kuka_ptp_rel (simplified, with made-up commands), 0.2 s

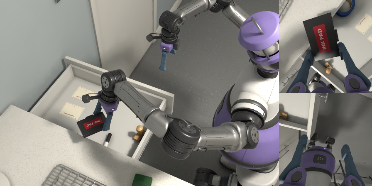R joints 121 5 -92 77 -60 98 -107, 445 25 237, 0 0 -100, 0 -100 0, 100. L joints -40 138 43 83 -75 84 -99, 563 409 207, 20 28 -94, 81 -58 0, 71. Torso joints 56. Camera 115 929 1212, 29 -55 -79, -90 -44 -2

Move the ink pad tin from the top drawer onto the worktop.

R: PTP_REL {A1 -0.01, A2 -0.10, A3 -0.02, A4 -0.13, A5 0.00, A6 0.03, A7 -0.04}
L: PTP_REL {A1 0.06, A2 0.30, A3 -1.80, A4 -2.19, A5 0.68, A6 1.61, A7 5.24}
L: GRIP(60.9)
